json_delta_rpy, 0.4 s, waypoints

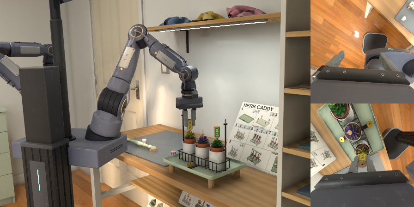R 177 -526 215, 0 0 -100, -63 77 0, 23. L 221 269 338, 0 0 -100, 0 -100 0, 110. Base. Camera -1239 -980 564, 90 39 -17, 39 -92 -4

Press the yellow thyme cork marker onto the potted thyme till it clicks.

{"right": {"position": {"x": -0.9, "y": 0.6, "z": 3.1}, "rotation": {"roll": -0.1, "pitch": 0.0, "yaw": 0.0}, "grip": 0.00}, "left": {"position": {"x": -0.1, "y": 0.2, "z": 0.0}, "rotation": {"roll": -0.1, "pitch": 0.0, "yaw": 0.0}}}
